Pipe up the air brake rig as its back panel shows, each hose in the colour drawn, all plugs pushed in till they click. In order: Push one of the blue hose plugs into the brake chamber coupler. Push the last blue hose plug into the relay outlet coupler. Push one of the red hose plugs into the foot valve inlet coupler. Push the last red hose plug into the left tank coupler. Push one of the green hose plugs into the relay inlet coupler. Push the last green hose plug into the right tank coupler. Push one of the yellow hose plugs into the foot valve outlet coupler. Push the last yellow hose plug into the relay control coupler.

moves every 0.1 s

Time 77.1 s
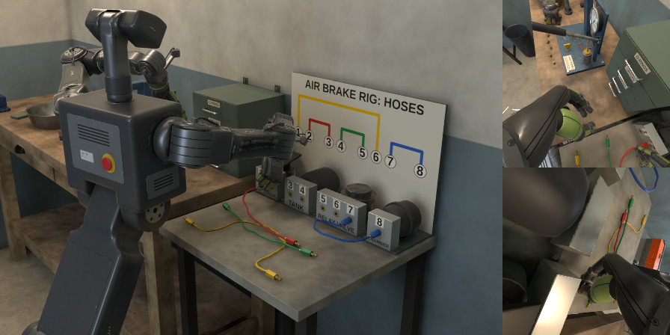C521 R509682697449580531522547414000t516538625i524550626m506547626r490543556l478542551e519621630 L445625704560580505559460430016t515469624i523438626m506438625r490460566l479461559e364582716

hold
R506500503
R505500502t506548472i491476487m497479485
R503499500t503530485i496488494m499491492r500499504l501499502
R501499498t500506497i499506500m500508498r500498508l501498506
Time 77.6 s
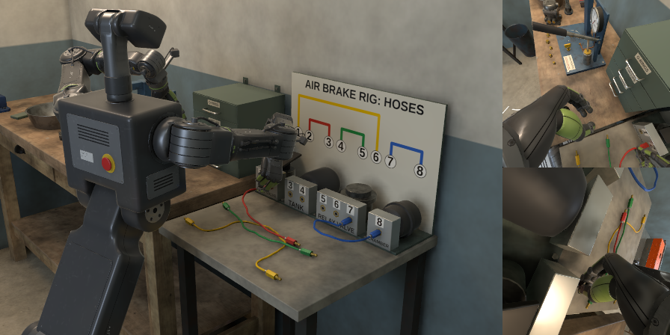C521 R509682697450581532522547415000t515538625i525550626m506548626r490542557l478541552e520621629 L444625704560580505559460430016t515469624i523438626m506438625r490460566l479461559e364582715

R500498497t500494499i500513501m501514500r500499506l500498505
R499497495t500492499i499514500m502515501l500499503
R500496495t501490500i499509499r500500502l500500502
R503491493t500495500i499502499m500503500r500500502
R508481489t500499501i500499500r500500502
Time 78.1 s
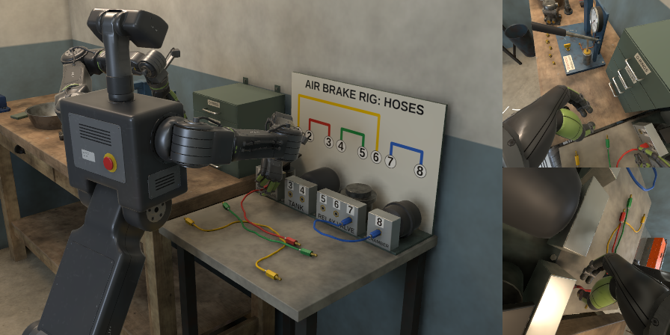C521 R510680696451581533521548415018t515530624i523564625m507564625r490541564l478539558e523621627 L445625704560580505559460430016t515469624i523438626m506438625r490460566l479461559e364582715

R511471483501499498500t500501500r500500502l500500502
R511463475503496494500m500499500
R508459470505494490500t500501500i500499500r500499501e527475471
R503461468506492487500e524470470
R499464468507491486500l501500500e520471470
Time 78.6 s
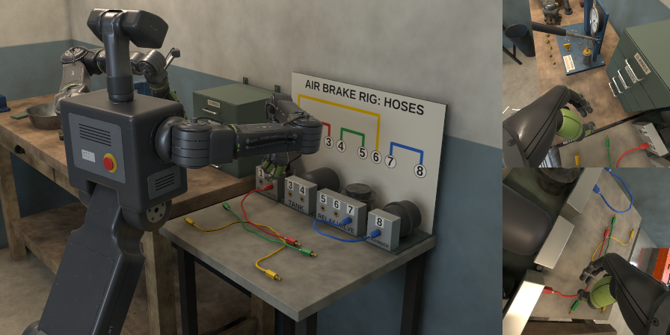C521 R514664685458584534532549419016t515531624i524562626m506562625r490540566l478539560e535609612 L445625704560580505559460430016t515469624i523438626m506438625r490460566l479461559e364582715

R498466469507491486500e516475472
R499467470508491486500e512469473
R499467470508491486500e510469472
R498467469508491486500
R498467469509490487500
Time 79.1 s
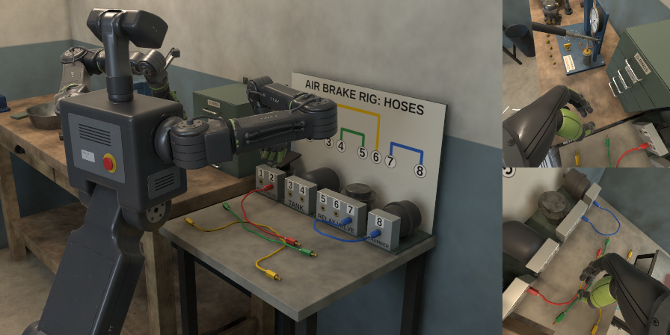C521 R514644667477587543560547436016t515531624i524562626m506562625r490540566l479539560e542594596 L445625704560580505559460430016t515469624i523438626m506438625r490460566l479461559e364582715

R499467470510490488500
R499467470510491488500e504480466
R499470471510492489500e501479466
R499475476508493491500e500485471
R499482483506495494500e499492479
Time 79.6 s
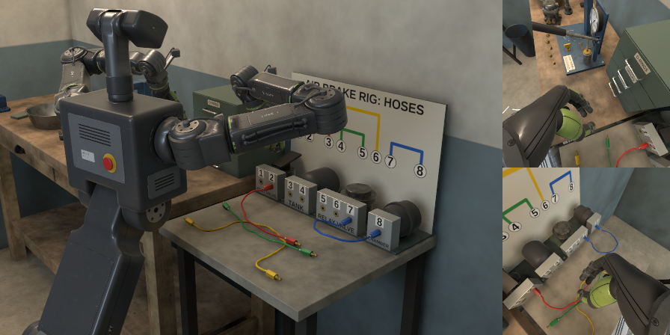C521 R514628652488582556579542456016t515531624i524562626m506562625r490540566l479539560e544585578 L445625704560580505559460430016t515469624i523438626m506438625r490460566l479461559e364582715

R499489490504497496500
R499495495
hold
hold
hold
R499499499
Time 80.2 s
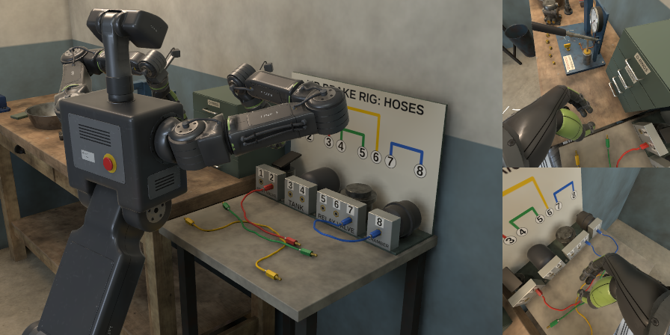C521 R514625649489580558582541459016t515531624i524562626m506562625r490540566l479539560e544584574 L445625704560580505559460430016t515469624i523438626m506438625r490460566l479461559e364582715

hold
hold
R499499500
hold
R499499499
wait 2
B500500498
B500500488
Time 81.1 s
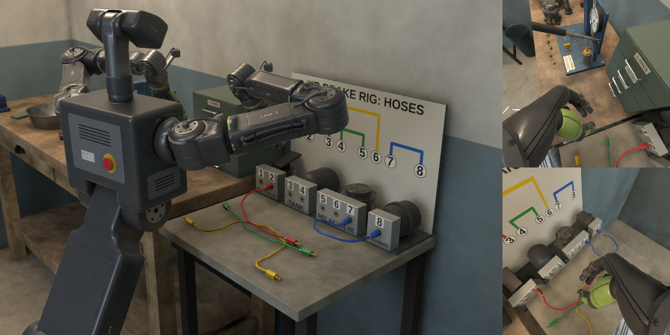C521 R514625649489580558582541459016t515531624i524562626m506562625r490540566l479539560e544584574 L445625704560580505559460430016t515469624i523438626m506438625r490460566l479461559e364582715

R499499499 B500500474
B500500460
B500500449
B500500440
B500500432
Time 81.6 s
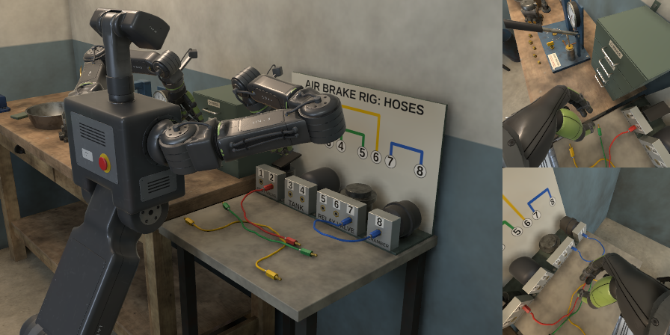C521 R520625633499581559574541446016t515531624i524562626m506562625r490540566l479539560e538584555 L461625698560580495547460422016t515469624i523438626m506438625r490460566l479461559e383582723

B500500428
B500500426
B500500428
B500500433
B500500439
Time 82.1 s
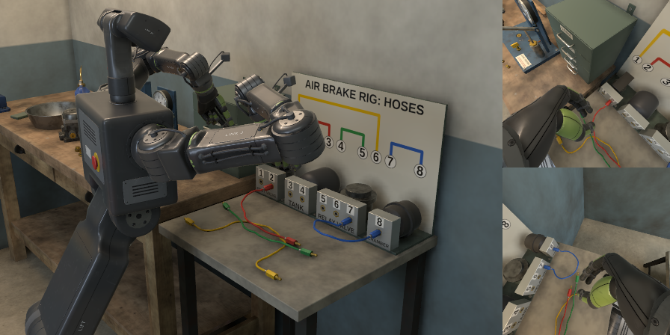C521 R526625604515580558557541429016t515531624i524562626m506562625r490540566l479539560e522584524 L486625683556580479525460412016t515469624i523438626m506438625r490460566l479461559e418582727

B500500449
B500500460
B500500474
B500500488
hold
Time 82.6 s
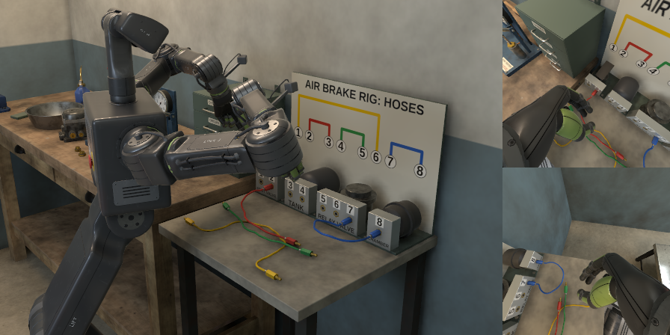C521 R526625590522580555547541422016t515531624i524562626m506562625r490540566l479539560e511584511 L497625673553580472513460409016t515469624i523438626m506438625r490460566l479461559e435582726

hold
L502506495501504502500 B500500500
L506515490502508504500
L510522485504511506500
L513526482505514507500
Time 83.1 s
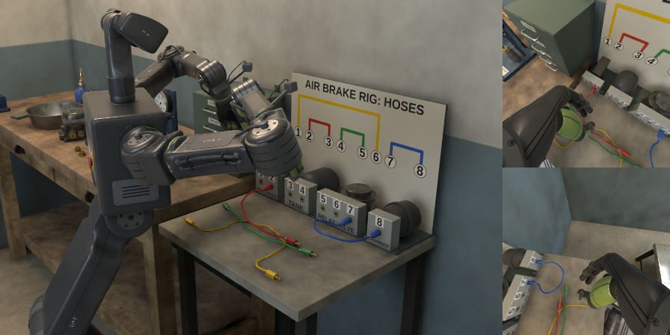C521 R526625590522580555547541422016t515531624i524562626m506562625r490540566l479539560e511584511 L499631670546584470505463407016t515469624i523438626m506438625r490460566l479461559e440584724

L513528481505515508500
L512528481506515507500
L512528481506515506500
L512527481506515506500
L512527481507515506500
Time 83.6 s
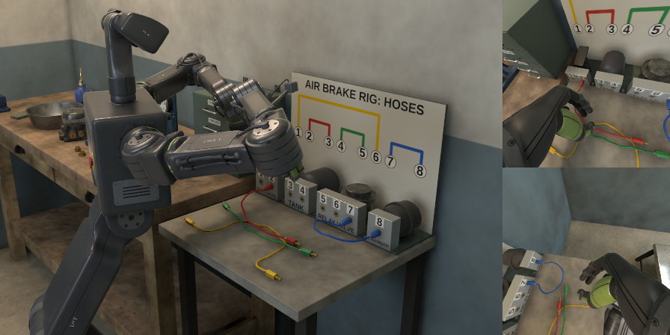C521 R526625590522580555547541422016t515531624i524562626m506562625r490540566l479539560e511584511 L506647659525592469483473405016t515469624i523438626m506438625r490460566l479461559e455589717

L512528481508515505500e528507478
L512528481508515505500e526506478
L512528480508515505500
L512528480508514504500
L512528480508515503500
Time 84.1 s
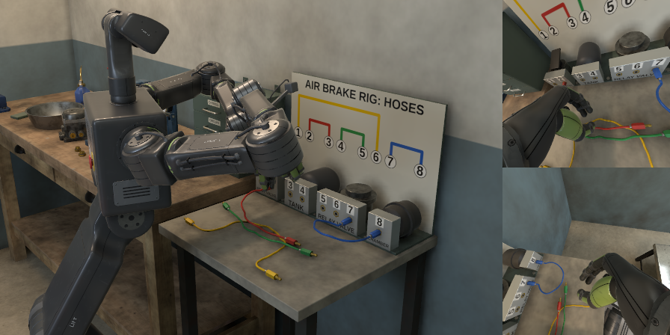C521 R526625590522580555547541422016t515531624i524562626m506562625r490540566l479539560e511584511 L512664649508598479458484410016t515469624i523438626m506438625r490460566l479461559e470594704

L511528480509515502500
L511529480509515502500
L512529480509515501500
L512530479508514501500
L511526480507511501500
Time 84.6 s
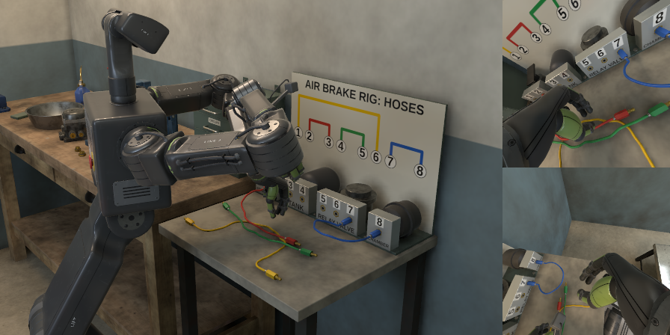C521 R526625590522580555547541422016t515531624i524562626m506562625r490540566l479539560e511584511 L519680638500600495435496424016t515469624i523438626m506438625r490460566l479461559e480601688

L509521483505508500500
L506513489502505499500
L502507495501502499500
L500502499
L499500500
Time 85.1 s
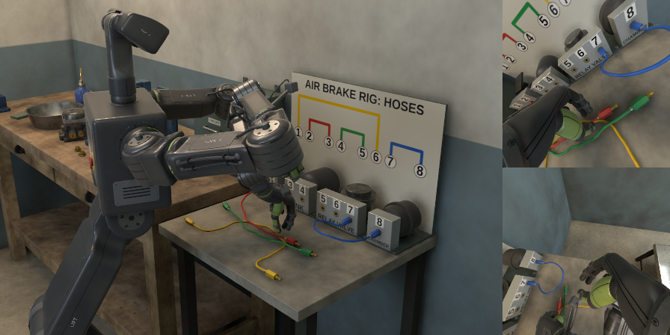C521 R526625590522580555547541422016t515531624i524562626m506562625r490540566l479539560e511584511 L522687632500600500429500430016t515469624i523438626m506438625r490460566l479461559e484606681

hold
hold
L498504503500499500500
L497509505
L498512506500498500500
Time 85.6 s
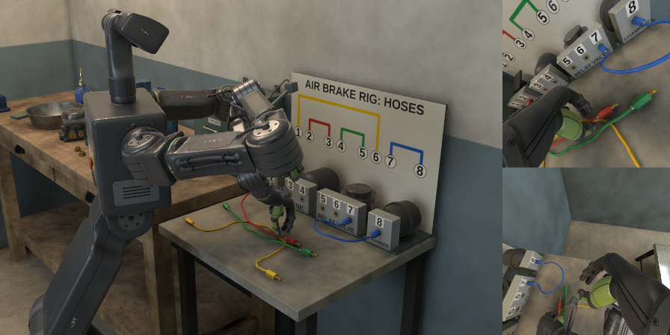C521 R526625590522580555547541422016t515531624i524562626m506562625r490540566l479539560e511584511 L522690633500600500430500429016t515469624i523438626m506438625r490460566l479461559e483607681

L498513504
L498511502
L499508501
hold
hold
